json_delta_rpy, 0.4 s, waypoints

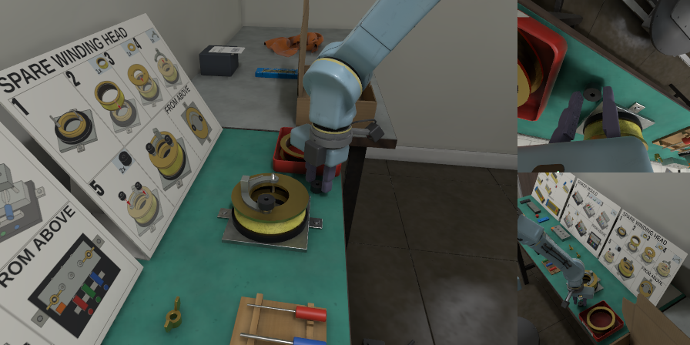R 334 -390 808, -1 0 -100, -71 71 1, 31. Camera 370 122 1171, 13 -82 -56, -99 -16 -1

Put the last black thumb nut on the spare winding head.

{"arm": {"position": {"x": 2.7, "y": -2.4, "z": -10.9}, "rotation": {"roll": -0.1, "pitch": 0.0, "yaw": 0.1}}}
